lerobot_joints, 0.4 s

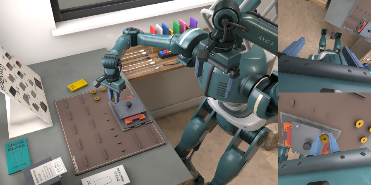R joints 81 62 -75 108 -92 98 -156, 436 -299 81, 0 0 -100, 35 -94 0, 23. L joints 157 32 -113 83 143 -112 50, 348 177 436, 0 0 -100, 0 -100 0, 110. Torso joints 352. Base. Camera 879 600 936, -42 -65 -64, -83 55 -2
{"right_j1.pos": 81.0, "right_j2.pos": 62.2, "right_j3.pos": -74.8, "right_j4.pos": 107.7, "right_j5.pos": -92.0, "right_j6.pos": 98.3, "right_j7.pos": -155.6, "right_grip.pos": 21, "left_j1.pos": 156.7, "left_j2.pos": 32.0, "left_j3.pos": -113.2, "left_j4.pos": 83.1, "left_j5.pos": 143.1, "left_j6.pos": -112.5, "left_j7.pos": 50.4, "left_grip.pos": 100, "t1.pos": 352.2, "forward.pos": 0.0, "left.pos": 0.0, "turn_left.pos": 0.0}

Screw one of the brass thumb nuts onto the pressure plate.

{"right_j1.pos": 80.2, "right_j2.pos": 61.5, "right_j3.pos": -75.2, "right_j4.pos": 107.9, "right_j5.pos": -92.7, "right_j6.pos": 97.5, "right_j7.pos": -157.8, "right_grip.pos": 17, "left_j1.pos": 156.7, "left_j2.pos": 32.0, "left_j3.pos": -113.2, "left_j4.pos": 83.2, "left_j5.pos": 143.1, "left_j6.pos": -112.5, "left_j7.pos": 50.4, "left_grip.pos": 100, "t1.pos": 352.3, "forward.pos": 0.0, "left.pos": 0.0, "turn_left.pos": 0.0}
